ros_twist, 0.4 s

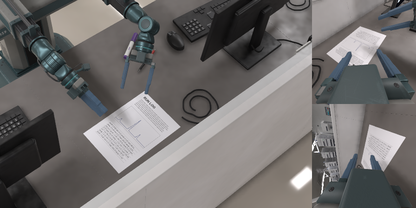R 719 -125 105, 87 21 -44, -43 -11 -90, 40. L 703 35 88, 52 -68 -52, -78 -62 5, 80. Camera 1523 -609 1630, -39 36 -84, 63 78 4

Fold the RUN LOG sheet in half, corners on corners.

right_twist: {linear: {x: 0.000, y: -0.001, z: -0.084}, angular: {x: 0.00, y: 0.00, z: 0.00}}
right_gripper: {position: 0.040}
left_twist: {linear: {x: 0.000, y: 0.001, z: -0.084}, angular: {x: -0.01, y: 0.00, z: 0.00}}
left_gripper: {position: 0.080}
